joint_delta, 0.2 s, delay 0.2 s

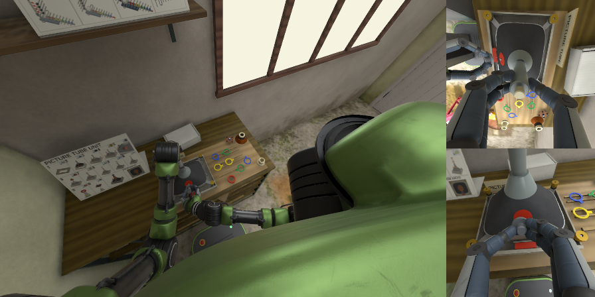R joints -59 -25 111 -30 -26 148, 377 34 936, 82 -1 -57, -1 -100 0, 13, tips 0 -15 145, 12 16 147, -12 15 147. L joints -30 7 118 -16 -88 -159, 485 26 1055, 0 0 -100, 100 -7 0, 17, tips 0 18 144, 12 -17 146, -12 -16 145. Torso joints 739. Base. Camera 93 -31 1730, 47 -23 -85, -43 -90 0

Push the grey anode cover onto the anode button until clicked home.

R549516466577538412487t500525487i500479490m500479490 L500497497500505502485t500468483i500527488m500524489 B500500500
